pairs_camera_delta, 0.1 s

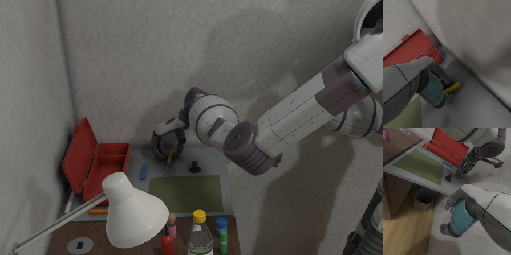R 255 117 1907, 4 88 47, -96 -9 25, 46, tips 21 25 153, 30 92 154, 6 91 154. L -79 95 2000, 3 88 47, 99 3 -12, 32, tips 21 -32 153, 30 -85 155, 6 -84 155. Base. Camera 1043, -4 -88 -47

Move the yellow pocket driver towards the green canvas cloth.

R: position x=-1 y=+0 z=+0 grip=-1 thumb thumb_x=+0 thumb_y=+0 thumb_z=+0 index index_x=+0 index_y=+0 index_z=+0 middle middle_x=+0 middle_y=+0 middle_z=+0 | L: position x=+0 y=+1 z=+0 rotation rx=-0.2 ry=-0.1 rz=+0.1 grip=-9 thumb thumb_x=+0 thumb_y=-4 thumb_z=+0 index index_x=+0 index_y=+6 index_z=+0 middle middle_x=+0 middle_y=+5 middle_z=+0 | base forward=+0 left=+0 turn_left=+0.0
